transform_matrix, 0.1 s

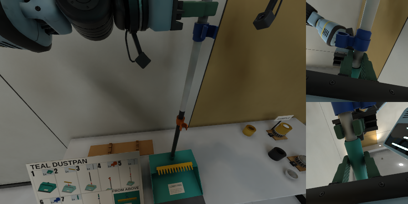R 409 -97 779, -19 98 1, -98 -19 0, 31. L 409 -100 718, 29 -96 -1, 96 29 0, 18. Base. Head 0 41. Camera 113 0 739, 75 0 -66, 0 -100 0
right matrix: 0.003 -0.981 -0.195 0.409 0.006 -0.194 0.981 -0.097 -1.000 -0.004 0.006 0.779; gripper: 0.031
left matrix: -0.007 0.956 0.292 0.409 0.008 0.292 -0.956 -0.100 -1.000 -0.005 -0.010 0.718; gripper: 0.018
base: 0.000 0.000 0.000
head: 0.001 0.720

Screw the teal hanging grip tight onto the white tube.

right matrix: 0.003 -0.981 -0.194 0.409 0.006 -0.194 0.981 -0.097 -1.000 -0.004 0.006 0.779; gripper: 0.027
left matrix: -0.009 0.956 0.292 0.408 0.005 0.292 -0.956 -0.100 -1.000 -0.007 -0.007 0.720; gripper: 0.000
